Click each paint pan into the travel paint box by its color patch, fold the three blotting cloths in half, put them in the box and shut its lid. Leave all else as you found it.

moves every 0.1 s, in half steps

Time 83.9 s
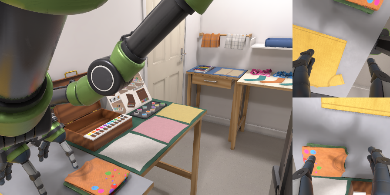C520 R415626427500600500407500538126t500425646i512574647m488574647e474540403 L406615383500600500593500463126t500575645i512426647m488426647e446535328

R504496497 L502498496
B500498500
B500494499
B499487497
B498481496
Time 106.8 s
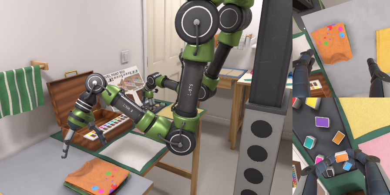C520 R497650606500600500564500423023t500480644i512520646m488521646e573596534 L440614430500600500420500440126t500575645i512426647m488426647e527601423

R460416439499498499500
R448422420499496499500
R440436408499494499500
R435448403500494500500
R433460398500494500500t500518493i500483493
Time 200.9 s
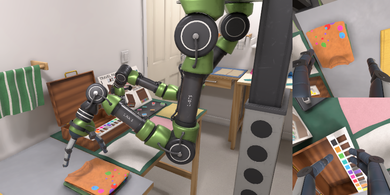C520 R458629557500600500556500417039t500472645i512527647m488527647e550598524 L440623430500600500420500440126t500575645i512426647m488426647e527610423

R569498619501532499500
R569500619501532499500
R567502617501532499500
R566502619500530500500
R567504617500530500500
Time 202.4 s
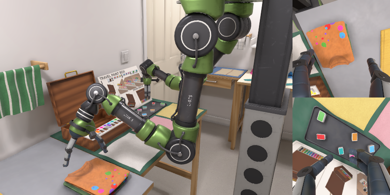C520 R499636630500600499500499400038t500472645i512527647m488527646e559594551 L440623430500600500420500440126t500575645i512426647m488426647e527610423

R560558600501510499500
R552572586
R536570557
R520556528
R507534507
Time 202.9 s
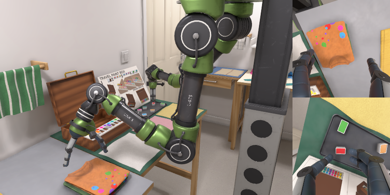C520 R509649646501600499495499400038t500472645i512527647m488527646e560590560 L440623430500600500420500440126t500575645i512426647m488426647e527610423

hold
hold
hold
hold
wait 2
R500498497
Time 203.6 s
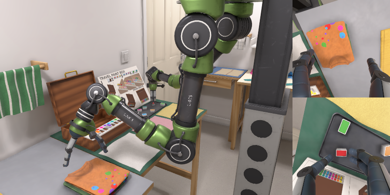C520 R509652646501600500495500400038t500472645i512527647m488527646e560590560 L440623430500600500420500440126t500575645i512426647m488426647e527610423

R500498494
hold
hold
R501498499
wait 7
R501500499
R501504499
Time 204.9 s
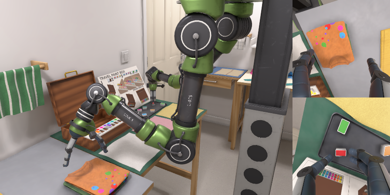C520 R508652646501600500495500400038t500472645i512527647m488527646e560590560 L440623430500600500420500440126t500575645i512426647m488426647e527610423

R501508499500502503500
R503512500
R503512500
R501510499500502500500
R501508499
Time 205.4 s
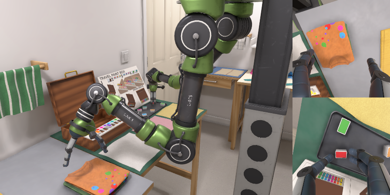C520 R509654646500600500494500400038t500472645i512527647m488527646e560590560 L440623430500600500420500440126t500575645i512426647m488426647e527610423

R500508497
R501506499
hold
R501500499
hold
hold
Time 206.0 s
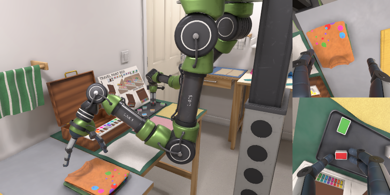C520 R508656646500600500494500400038t500472645i512527647m488527646e560590560 L440623430500600500420500440126t500575645i512426647m488426647e527610423

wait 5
Rt500505500i500495500m500495500
hold
R501500499t500505500i500495500m500495500
Rt500505500i500495500m500495500
Rt500505500i500495500m500495500
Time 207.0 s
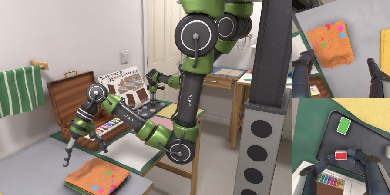C520 R508656646500600500494500400028t500477646i512522647m488521647e560590560 L440623430500600500420500440126t500575645i512426647m488426647e527610423

Rt500499500i500499500m500495500
Rt500502499i500497499m500499499
Rt500509497i500493497m500495498
Rt500516495i500489497m500491497
Rt500518494i500487496m500489497
Rt500516494m500489496
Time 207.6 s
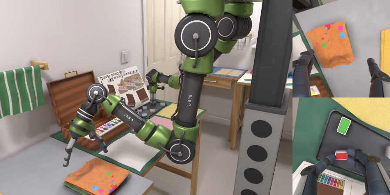C520 R508656646500600500494500400025t500479645i512521647m488520646e560589560 L440623430500600500420500440126t500575645i512426647m488426647e527610423

Rm500488496
Ri500486496
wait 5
R501490499
R501484499
R501474499
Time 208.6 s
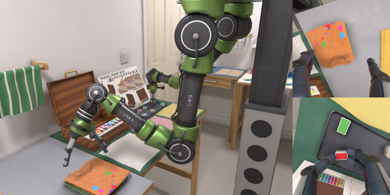C520 R509655646500600500494500400024t500479645i512521647m488520646e560590560 L440623430500600500420500440126t500575645i512426647m488426647e527610423

R500466494
R488444475500494500500
R476426451500488500500
R461420425500480500500
R451428406500474500500
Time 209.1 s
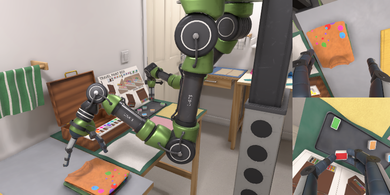C520 R504642638500600500501500400024t500479645i512521647m488520646e560593556 L440623430500600500420500440126t500575645i512426647m488426647e527610423

R445444393500470500500
R442454387500466500500
R440464384500466500500
R440470384500464500500
R438476383497464500500
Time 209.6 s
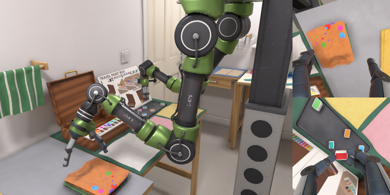C520 R492634616500600501525501403024t500479645i512521647m488520646e560598544 L440623430500600500420500440126t500575645i512426647m488426647e527610423

R438478383497464500500
R438482383497466500500
R438484383500466500500
R440488382500466500500
R440490382500466500500
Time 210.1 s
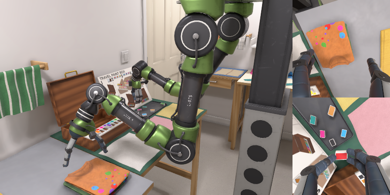C520 R478631591500600501548501412024t500479645i512521647m488520646e559600535 L440623430500600500420500440126t500575645i512426647m488426647e527610423

R440490382499466501500
R438492383499466501500
R437494381499468501500
R437496381499468501500
R438498380500468500500
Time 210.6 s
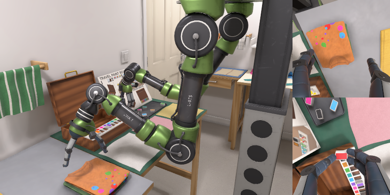C520 R465630567500600501567500426024t500479645i512521647m488520646e555600528 L440623430500600500420500440126t500575645i512426647m488426647e527610423

R440498382500468500500
R440500382500470500500
R438502383499472501500
R438504383499474501500
R438506383499476501500
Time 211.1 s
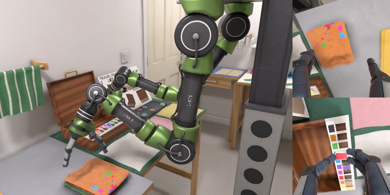C520 R452630543500600501581500441024t500479645i512521647m488520646e549598521 L440623430500600500420500440126t500575645i512426647m488426647e527610423

R438508383499480501500
R438510383499482501500t500514496i500485495m500487496
R440516384
R442522393
R459526423
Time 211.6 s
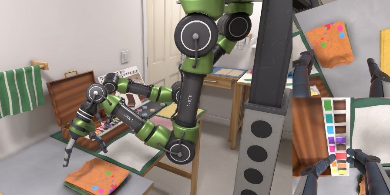C520 R440633522500600500586500449025t500479645i512521647m488519646e540592513 L440623430500600500420500440126t500575645i512426647m488426647e527610423

R479526460
R495524486
R501518499
R503512500
hold
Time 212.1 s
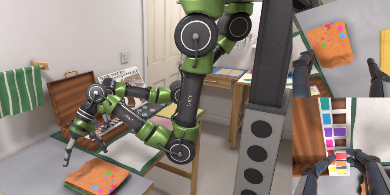C520 R437638516500600500586500449025t500479645i512521647m488519646e538591511 L440623430500600500420500440126t500575645i512426647m488426647e527610423

hold
R503498500500498500500
hold
hold
hold
hold
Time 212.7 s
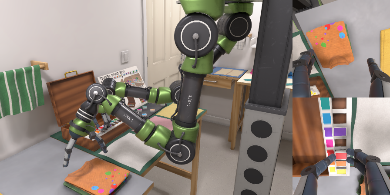C520 R436638516500600500586500450025t500479645i512521647m488519646e538591511 L440623430500600500420500440126t500575645i512426647m488426647e527610423

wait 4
R501498501
R501500501
hold
R501502501
R501504501
hold
R503504500
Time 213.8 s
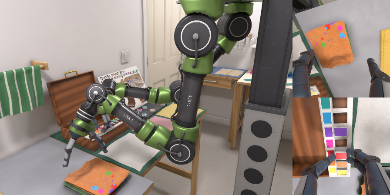C520 R436639517500600500586500450025t500479645i512521647m488519646e538591511 L440623430500600500420500440126t500575645i512426647m488426647e527610423

R503504500
R503504500
R503504500
R504504502
R504504502
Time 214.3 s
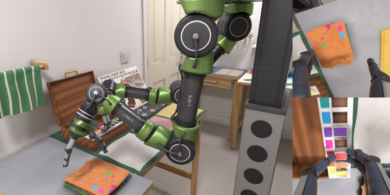C520 R436640516500600500587500450024t500479645i512521647m488519646e538591511 L440623429500600500420500440126t500575645i512426647m488426647e527610423

R503504500
R503504500
R501506501
hold
R501498501
hold
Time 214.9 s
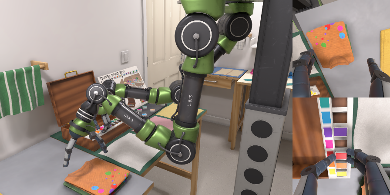C520 R436640516500600500586500450024t500479645i512521647m488519646e538591511 L440623429500600500420500440126t500575645i512426647m488426647e527610423

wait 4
Rt500511496i500491497m500492497
Rt500503499i500497499m500498499
Rt500499500i500501500m500501500
R504500502t500498500i500502500m500502500
Rt500497500i500503500m500503500
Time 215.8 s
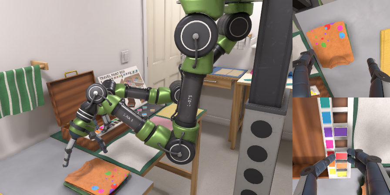C520 R436640517500600500586500450028t500477645i512523647m488521646e538591511 L440623429500600500420500440126t500575645i512426647m488426647e527610423

Rt500497500
Ri500503500
Rt500498500
R503496500
R503490500i500502500
R503482500
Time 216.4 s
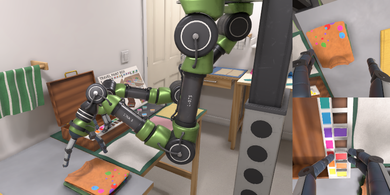C520 R436640517500600500586500450034t500474645i512526646m488524646e538591511 L440623430500600500420500440126t500575645i512426647m488426647e527610423

R501476499500508500500i500500501m500501500
R501478499500512500500i500499500
R501484499500512500500m500501500
hold
hold
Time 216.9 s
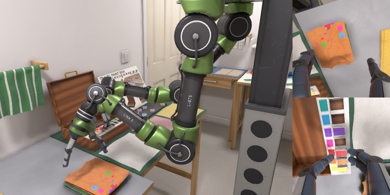C520 R436637516500600500583500445034t500474645i512525647m488524646e537590511 L440623429500600500420500440126t500575645i512426647m488426647e527610423

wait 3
R504498502
hold
hold
R504498502
hold
hold
Rt500501500i500499500
Rt500509500i500491500m500491500
Rt500512500i500488500m500488500
Rt500512500i500488500m500488500
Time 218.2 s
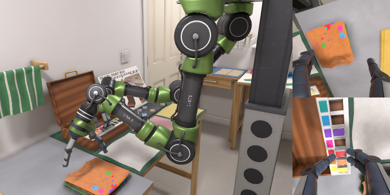C520 R437637517500600500583500445022t500480645i512519647m488519647e537590511 L440623430500600500420500440126t500575645i512426647m488426647e527610423

Rt500503499i500498499m500498499
Rt500508497i500494498m500494498
Rt500502499i500498499m500498499
Rt500507498i500493499m500494499
Rt500510496i500491497m500491497
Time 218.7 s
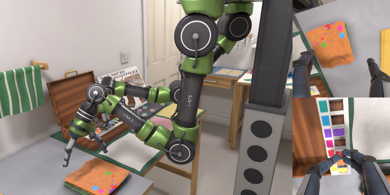C520 R437637517500600500583500445005t500489644i512511645m488511645e537590511 L440623430500600500420500440126t500575645i512426647m488426647e527610423

Rt500512494i500490496m500490496
Rt500497502i500502501m500502501
Rt500499502i500500501m500500501
Rt500493504i500505503m500505503
Rt500499501i500500501m500500501
Rt500495502i500503502m500503502
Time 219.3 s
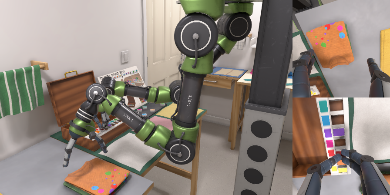C520 R437637517500600500583500445000t500491644i512508646m488508646e537590511 L440623430500600500420500440126t500575645i512426647m488426647e527610423

Ri500502501m500502501
hold
hold
R503500500
R503502500
R503504500
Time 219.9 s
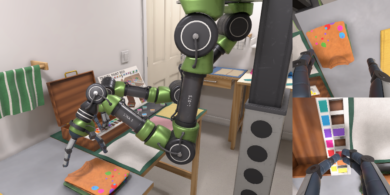C520 R437637517500600500583500445005t500488645i512510647m488510647e537590511 L440623430500600500420500440126t500575645i512426647m488426647e527610423

R503506500
R503506500
R503506500
R503508500
R503510500
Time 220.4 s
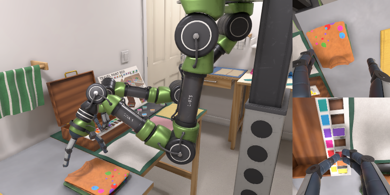C520 R436638516500600500583500445005t500488645i512510646m488510646e537590511 L440623429500600500420500440126t500575645i512426647m488426647e527610423

R504512502
R504514502
R504518502t500500501
R504520502
R504522502
R504522502
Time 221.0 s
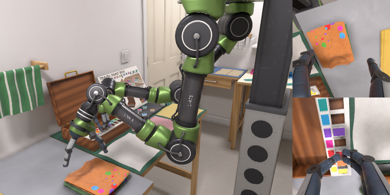C520 R436638517499600500583501445005t500489645i512511646m488511646e537590511 L440623429500600500420500440126t500575645i512426647m488426647e527610423

R504526502
R504528502
R503500500
Rt500498501
R503500500500500500500
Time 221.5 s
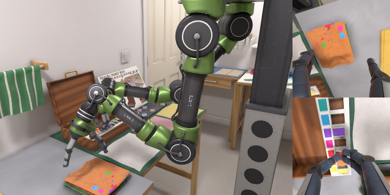C520 R436638517500600500583500445004t500490645i512511647m488511647e537590511 L440623430500600500420500440126t500575645i512426647m488426647e527610423

hold
Rt500497501
hold
R506496500 L503494500
R504484502e499480501 L501482501e499482501
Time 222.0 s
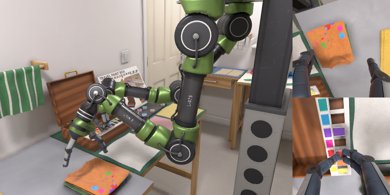C520 R436638516499600500583501445006t500488646i512511647m488511647e538590511 L440623429500600500420500440126t500575645i512426647m488426647e527610423

R504464502e499462501 L501462501e499464501
R501444501t500501500e496446501 L503444500e497448500
R503436500e496442501 L504438499e496444501
R503440500t500501499e497442500 L504442499e497444500
R503454500e499448501 L503456500e501450499
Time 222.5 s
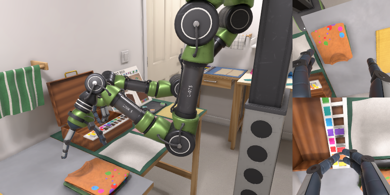C520 R436628517499600500583501445006t500488646i512511647m488511647e538581511 L440613429500600500420500440126t500575645i512426647m488426647e526601423

hold
hold
hold
hold
R528494537500506500500t500498500i500502500m500502500
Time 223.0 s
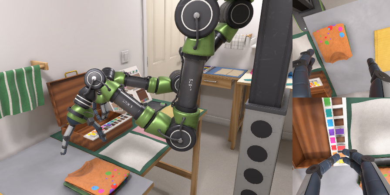C520 R436625517500600500583501445005t500488645i512511647m488511647e538578511 L440610429500600500420500440126t500575645i512426647m488426647e527597423

R554492573500512500500t500490500i500510500m500510500
R575494605500524500500t500489500i500511500m500511500 L504496502
R580496614500532500500
R582498615499540499500
R583500614499542499500
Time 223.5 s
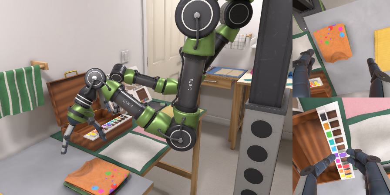C520 R451624537499600500571500430027t500477645i512521647m488521647e548584517 L440610430500600500420500440126t500575645i512426647m488426647e527597423

R582502612500546500500
R582502612501546499500
R580502614501548499500
R583502614501550499500
R583502614500550500500
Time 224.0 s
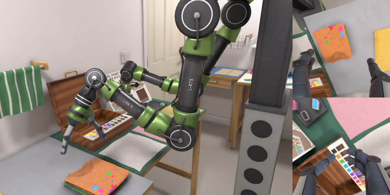C520 R467625561500600500543500410028t500477645i512522647m488522647e556588523 L440610430500600500420500440126t500575645i512426647m488426647e527597423

R582504612500550500500
R582506612501550499500
R582508612501548499500
R582508612501548499500
R580508614500548500500
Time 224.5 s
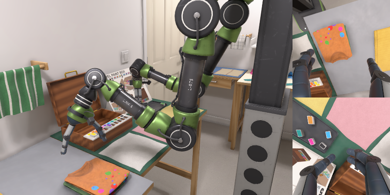C520 R484627584499600500510500400028t500477645i512522647m488522647e562590529 L440610430500600500420500440126t500575645i512426647m488426647e527597423

R582510612500548500500
R582512612501548499500
R580514611501548499500
R580516611501546499500
R581520611501544499500
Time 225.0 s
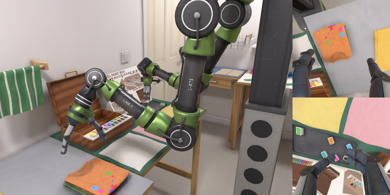C520 R500630607500600500476500403028t500477645i512522647m488522647e564589537 L440610430500600500420500440126t500575645i512426647m488426647e527597423

R581524611501542499500
R579528609500540500500
R578532608500536500500
R576540606500530500500
R575550602501524499500
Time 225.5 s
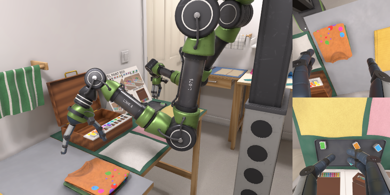C520 R515636627500600499453499412028t500477645i512522647m488522647e564585548 L440610430500600500420500440126t500575645i512426647m488426647e527597423

R569568592
R558580577
R538576550
R520558525
R507534507
